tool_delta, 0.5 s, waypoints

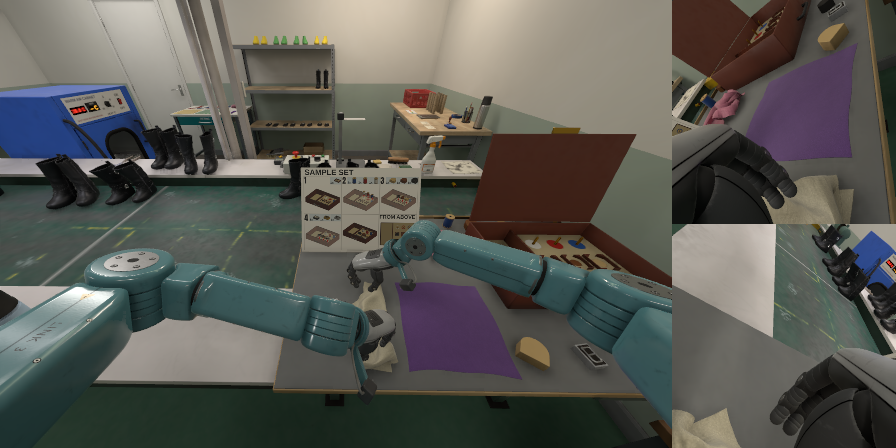R 77 502 385, 0 100 0, -89 0 45, 24, tips 15 29 124, 21 67 125, 4 69 125. L 80 500 222, 0 100 0, -78 0 -63, 33, tips 15 -23 124, 21 -71 125, 4 -72 125. Base. Head 0 37. Camera 581, 0 60 80, 100 0 0

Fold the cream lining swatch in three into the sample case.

R522513510501500521489t500502501i500495501m500494501 L496512508500500462495t500497500i500503500m500502500 B500500500 E500500
